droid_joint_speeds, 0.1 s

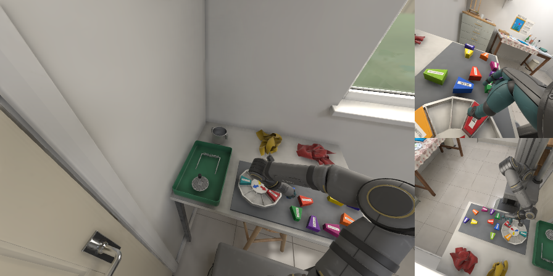R joints 41 48 66 121 97 -90 7, 433 -30 74, 37 -15 -92, -35 -93 1, 39, tips 13 4 104, 13 75 105, 5 37 62. Torso joints 507. Base. Camera 19 182 705, 70 21 -69, 29 -96 0

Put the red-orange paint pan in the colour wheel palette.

[0.29, 0.06, 0.04, -0.29, 0.14, 0.00, -1.37, 0.51, 0.000, 0.000, 0.000, 0.000, 0.000, 0.000, 0.000, 0.000, 0.000, 0.000, 0.000, 0.000, 0.00]
